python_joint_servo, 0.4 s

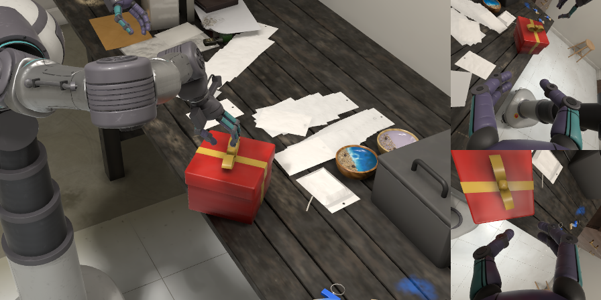R joints 144 63 26 130 74 62 -72, 317 -273 199, 36 -14 -92, 63 -69 36, 29, tips 0 -20 96, 8 20 97, -8 19 97. L joints 144 28 6 122 54 -35 -26, 308 96 235, 14 -80 -59, -85 -40 34, 34, tips 0 23 96, 8 -22 97, -8 -22 97. Torso joints 327. Camera -93 -1057 915, 36 68 -64, 89 -47 0
right.servo_j([2.519, 1.100, 0.448, 2.264, 1.296, 1.084, -1.248])
right.gripper.move(0.029)
right.move_thumb(0.000, -0.020, 0.096)
right.move_index(0.008, 0.020, 0.097)
right.move_middle(-0.008, 0.019, 0.097)
left.servo_j([2.507, 0.494, 0.101, 2.130, 0.937, -0.617, -0.455])
left.gripper.move(0.034)
left.move_thumb(0.000, 0.023, 0.096)
left.move_index(0.008, -0.022, 0.097)
left.move_middle(-0.008, -0.022, 0.097)
torso.move(0.327)

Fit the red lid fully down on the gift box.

finish()
